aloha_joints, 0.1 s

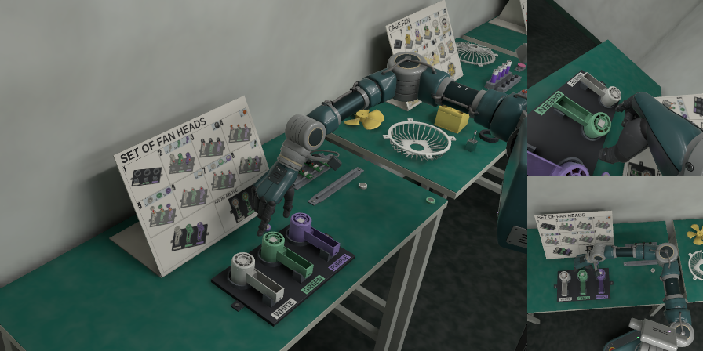R joints 91 23 -103 85 101 -41 -14, 573 87 107, 0 0 -100, 33 94 0, 54, tips 15 0 124, 15 95 127, 6 43 74, -10 40 66, -21 39 60. Torso joints 667. Base. Camera 242 1186 1035, 26 -78 -57, -93 -36 7
[1.596, 0.401, -1.798, 1.477, 1.759, -0.721, -0.241, 0.56, 0.015, 0.000, 0.124, 0.015, 0.095, 0.127, 0.006, 0.043, 0.074, -0.010, 0.040, 0.066, -0.021, 0.039, 0.060, 0.667, 0.000, 0.000, 0.000]

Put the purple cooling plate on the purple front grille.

[1.565, 0.440, -1.772, 1.442, 1.792, -0.743, -0.335, 0.43, 0.015, 0.011, 0.113, 0.015, 0.090, 0.125, 0.006, 0.043, 0.075, -0.010, 0.040, 0.067, -0.021, 0.039, 0.060, 0.667, 0.000, 0.000, 0.000]
